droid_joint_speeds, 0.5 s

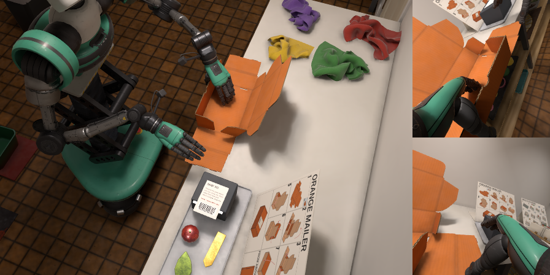R joints 3 21 -15 128 -23 -55 65, 533 -189 869, 61 15 -77, 74 -44 50, 96, tips 15 -13 123, 21 101 126, 4 106 125, -13 106 122, -28 104 103. L joints 41 34 -39 109 39 -76 10, 518 97 819, 0 7 -100, -82 57 4, 96, tips 16 8 122, 21 -106 124, 4 -106 125, -12 -107 122, -28 -104 102. Torso joints 214. Base. Camera 819 -864 2073, -18 51 -84, 94 34 0

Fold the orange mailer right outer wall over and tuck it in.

[-0.49, -0.33, 0.09, -0.13, -1.52, 0.61, 1.13, 0.00, 0.000, 0.000, 0.000, 0.000, 0.000, 0.000, 0.000, 0.000, 0.000, 0.000, 0.000, 0.000, 0.000, 0.002, -0.002, 0.00, 0.00, 0.00, 0.00, 0.00, 0.00, 0.00, 0.13, 0.000, 0.000, 0.000, 0.000, 0.000, 0.000, 0.000, -0.001, -0.002, 0.000, 0.000, 0.000, 0.000, 0.000, 0.000, 0.000, 0.000, 0.000, 0.000]
